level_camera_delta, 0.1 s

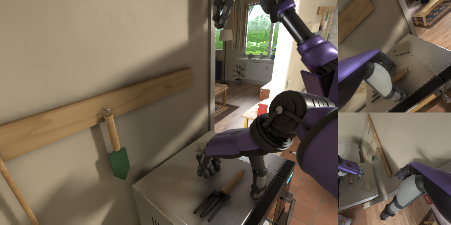R 296 -2 775, 0 100 0, -100 0 2, 168, tips 26 -19 216, 37 182 218, 7 183 219, -22 184 213, -49 181 180. L 170 473 462, 0 100 1, 62 0 -79, 124, tips 26 -7 217, 37 -157 220, 7 -157 219, -22 -158 213, -48 -160 190. Camera 501, -4 42 91, 100 9 0

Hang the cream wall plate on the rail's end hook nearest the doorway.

R500500500 L499487501500500500501t500501501i500499500m500500500r500500500l500498500
